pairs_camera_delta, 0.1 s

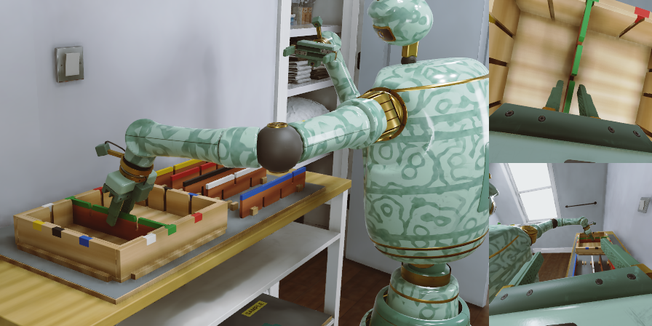R 176 -308 1804, -41 30 -86, -91 -23 35, 110. L -279 119 1381, -37 81 46, 55 -21 81, 28. Base. Camera 556, 3 -96 -27

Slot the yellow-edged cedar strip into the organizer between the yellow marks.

R: position x=+0 y=+0 z=+0 | L: position x=+1 y=-25 z=-6 rotation rx=+0.0 ry=+0.5 rz=+0.1 | base forward=+0 left=+0 turn_left=+0.0
